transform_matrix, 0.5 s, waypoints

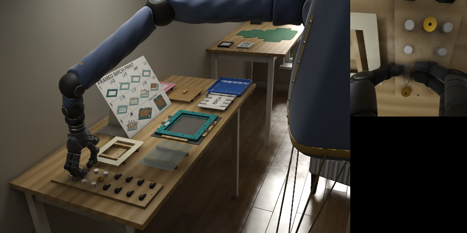R 907 17 16, 0 0 -100, 21 98 0, 24, tips 0 -24 159, 15 22 160, -15 22 160. Base. Camera 228 1042 773, 26 -87 -43, -96 -26 -6
matrix: -0.978 0.209 -0.005 0.907 0.209 0.978 0.001 0.017 0.005 0.000 -1.000 0.016; gripper: 0.024; thumb: 0.000 -0.024 0.159; index: 0.015 0.022 0.160; middle: -0.015 0.022 0.160
base: 0.000 0.000 0.000

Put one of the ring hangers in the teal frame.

matrix: -0.980 0.200 -0.013 0.907 0.200 0.980 0.002 0.017 0.013 0.000 -1.000 0.012; gripper: 0.019; thumb: 0.000 -0.020 0.159; index: 0.015 0.019 0.161; middle: -0.015 0.019 0.161
